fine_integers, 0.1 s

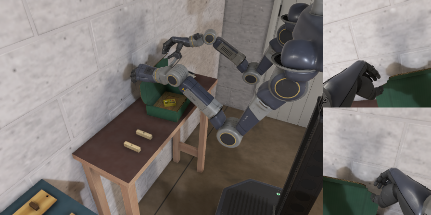R 653 -179 228, 52 42 -74, 85 -20 49, 22, tips 15 28 124, 21 65 125, 4 65 125, -12 66 122, -28 68 109. L 657 94 227, 51 -43 -74, -85 -18 -49, 22, tips 15 -29 125, 21 -65 126, 4 -66 126, -12 -66 122, -27 -68 109. Base. Camera 148 944 767, 36 -73 -58, -91 -42 -4
65321,-17862,22756,21217,19559,11052,2210,1512,2825,12444,2098,6545,12544,410,6526,12506,-1242,6619,12176,-2765,6804,10946,65659,9380,22670,-21030,19849,-11107,2175,1497,-2874,12454,2056,-6526,12577,438,-6572,12571,-1212,-6576,12175,-2745,-6797,10912,0,0,0

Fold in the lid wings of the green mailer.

65648,-17005,20268,21484,19364,11051,2229,1466,2858,12493,2094,6488,12550,411,6566,12573,-1246,6657,12178,-2757,6789,10944,65977,8448,20190,-21297,19656,-11100,2183,1509,-2841,12461,2053,-6545,12581,440,-6588,12601,-1215,-6569,12178,-2778,-6795,10880,-6,7,0
